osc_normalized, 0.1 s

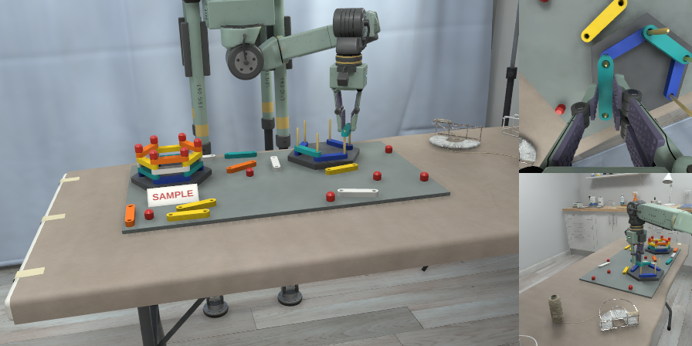R 605 198 107, 0 0 -100, -50 -86 0, 17. Base. Camera 1828 -242 470, -92 16 -36, 18 98 -4

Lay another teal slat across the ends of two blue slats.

[0.001, -0.003, -0.082, 0.000, 0.000, 0.000, 1.00, 0.000, 0.000, 0.000]
